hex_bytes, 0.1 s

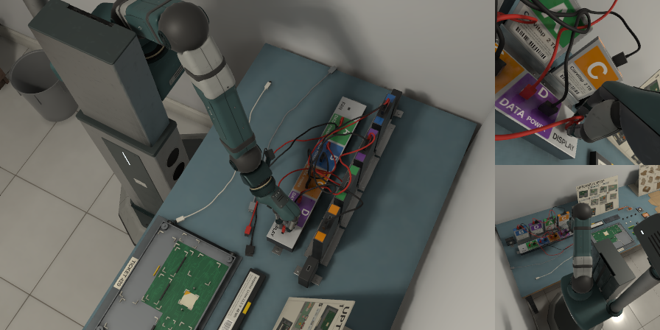R -5 1375 507, -5 97 -22, 78 -9 -62, 0, tips 12 39 125, 16 56 126, 7 45 63. Base. Camera 1431, -7 89 45, 100 7 0

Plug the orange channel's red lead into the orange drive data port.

80480A80E81C81D7FDFFF800800800800800800800800800800800800
